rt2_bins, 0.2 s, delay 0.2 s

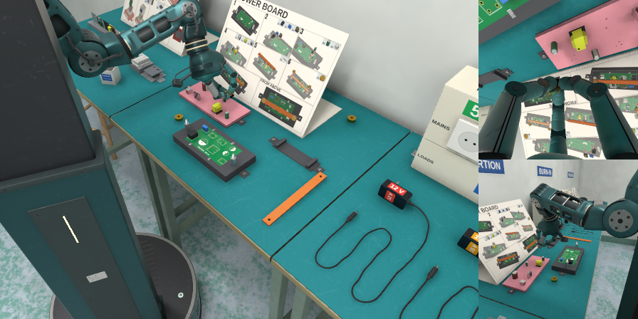R 106 -458 102, 4 -47 -88, 86 -43 26, 5, tips 0 -12 152, 8 5 152, -10 6 152. Base. Camera -781 -198 754, 67 -22 -71, -33 -94 -2

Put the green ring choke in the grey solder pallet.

0 120 134 128 121 92 73 255 128 128 128 128 128 128 128 127 128 128 128 128
